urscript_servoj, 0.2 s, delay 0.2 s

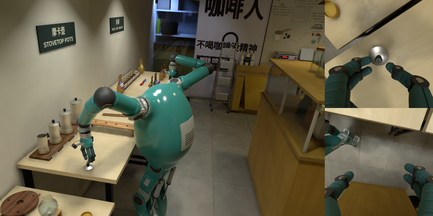R joints 94 137 -75 125 115 -97 66, 196 -491 1107, -1 -1 -100, 58 -82 0, 100, tips 0 -60 145, 12 58 146, -12 58 147. L joints 50 130 -80 139 -85 47 9, 177 459 910, -2 -1 -100, 98 -21 -2, 27, tips 0 23 146, 12 -22 147, -12 -21 147. Torso joints 484. Base. Camera -755 1239 1734, 47 -79 -39, -85 -53 5
servoj([1.6479, 2.3916, -1.3166, 2.1869, 2.0067, -1.6888, 1.1443]) # right
rq_move(52) # right
set_thumb([0.000, -0.060, 0.145]) # right
set_index([0.012, 0.058, 0.146]) # right
set_middle([-0.012, 0.058, 0.147]) # right
servoj([0.8671, 2.2727, -1.3877, 2.4192, -1.4843, 0.8278, 0.1601]) # left
rq_move(200) # left
set_thumb([0.000, 0.023, 0.146]) # left
set_index([0.012, -0.022, 0.147]) # left
set_middle([-0.012, -0.021, 0.147]) # left
set_torso([0.484])
set_base([0.000, 0.000, 0.0000])

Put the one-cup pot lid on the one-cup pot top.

rq_move(51) # right
set_thumb([0.000, -0.060, 0.146]) # right
set_middle([-0.012, 0.058, 0.146]) # right
servoj([0.8271, 2.2078, -1.4133, 2.3999, -1.5845, 0.7776, 0.2308]) # left
rq_move(232) # left
set_thumb([0.000, 0.013, 0.146]) # left
set_index([0.012, -0.015, 0.147]) # left
set_middle([-0.012, -0.012, 0.147]) # left
